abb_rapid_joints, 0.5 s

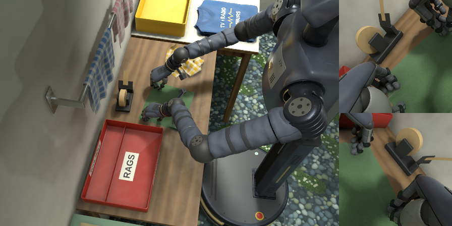R joints 17 33 -37 85 32 -45 9, 538 -214 803, 0 0 -100, 93 36 0, 0, tips 13 40 124, 21 48 125, 4 50 124, -13 51 122, -28 53 109. L joints 54 10 -101 70 18 -45 74, 536 -47 794, 3 -1 -100, -93 37 -3, 27, tips 16 -30 122, 21 -69 124, 4 -75 125, -13 -75 122, -28 -77 109. Torso joints 825. Base. Camera 427 765 2099, 3 -54 -84, -99 -10 3
T_ROB_R: MoveAbsJ [17.5,33.0,-37.3,84.7,31.5,-44.6,9.2], vmax, fine, tool0;
T_ROB_R: g_MoveTo 0.0;
T_ROB_R: Set_thumb [13.3,39.8,123.6];
T_ROB_R: Set_index [21.5,48.2,124.9];
T_ROB_R: Set_middle [3.6,50.0,124.3];
T_ROB_R: Set_ring [-12.5,51.0,121.5];
T_ROB_R: Set_little [-27.8,52.6,109.3];
T_ROB_L: MoveAbsJ [54.3,9.8,-101.2,70.1,17.8,-44.7,74.5], vmax, fine, tool0;
T_ROB_L: g_MoveTo 27.5;
T_ROB_L: Set_thumb [16.0,-29.5,122.3];
T_ROB_L: Set_index [20.9,-69.4,124.4];
T_ROB_L: Set_middle [4.0,-74.5,124.6];
T_ROB_L: Set_ring [-12.6,-74.9,121.8];
T_ROB_L: Set_little [-27.6,-76.6,109.2];
Set_torso [824.7];
Set_base [0.0,0.0,0.0];

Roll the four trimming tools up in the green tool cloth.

T_ROB_R: MoveAbsJ [17.5,33.0,-37.3,84.6,31.5,-44.6,9.2], vmax, fine, tool0;
T_ROB_R: Set_thumb [14.3,42.8,122.7];
T_ROB_R: Set_index [21.8,49.2,124.8];
T_ROB_R: Set_middle [3.7,49.7,124.1];
T_ROB_R: Set_ring [-12.5,51.6,121.5];
T_ROB_R: Set_little [-27.6,53.3,109.3];
T_ROB_L: MoveAbsJ [54.0,9.7,-101.1,69.9,17.1,-44.6,74.8], vmax, fine, tool0;
T_ROB_L: g_MoveTo 53.8;
T_ROB_L: Set_thumb [14.7,-10.1,124.6];
T_ROB_L: Set_index [21.0,-79.6,125.9];
T_ROB_L: Set_middle [3.9,-78.7,125.4];
T_ROB_L: Set_ring [-12.6,-79.1,121.8];
T_ROB_L: Set_little [-27.6,-81.0,109.2];
